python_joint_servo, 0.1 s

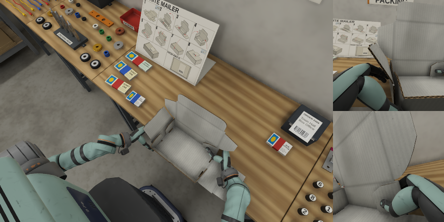R joints 19 20 -19 85 106 -46 7, 489 -45 879, -10 93 -35, 97 18 17, 2, tips 15 36 102, 15 52 105, 4 50 104. L joints -14 27 -21 133 18 -46 82, 366 138 890, 36 -69 -63, -93 -35 -14, 71, tips 12 3 105, 17 -81 106, 3 -80 106. Torso joints 282. Base. Camera 238 -137 1678, 29 38 -88, 69 -72 -8
right.servo_j([0.338, 0.343, -0.328, 1.490, 1.853, -0.805, 0.130])
right.gripper.move(0.002)
right.move_thumb(0.015, 0.036, 0.102)
right.move_index(0.015, 0.052, 0.105)
right.move_middle(0.004, 0.050, 0.104)
left.servo_j([-0.247, 0.480, -0.364, 2.325, 0.318, -0.797, 1.433])
left.gripper.move(0.071)
left.move_thumb(0.012, 0.003, 0.105)
left.move_index(0.017, -0.081, 0.106)
left.move_middle(0.003, -0.080, 0.106)
torso.move(0.282)
base.move(0.000, 0.000, 0.000)

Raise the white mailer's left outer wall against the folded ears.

right.servo_j([0.336, 0.344, -0.333, 1.490, 1.852, -0.808, 0.133])
right.gripper.move(0.000)
right.move_thumb(0.013, 0.052, 0.094)
right.move_index(0.016, 0.034, 0.098)
right.move_middle(0.004, 0.042, 0.101)
left.servo_j([-0.258, 0.448, -0.376, 2.368, 0.233, -0.826, 1.399])
left.gripper.move(0.070)
left.move_thumb(0.013, 0.002, 0.105)
left.move_middle(0.004, -0.080, 0.106)
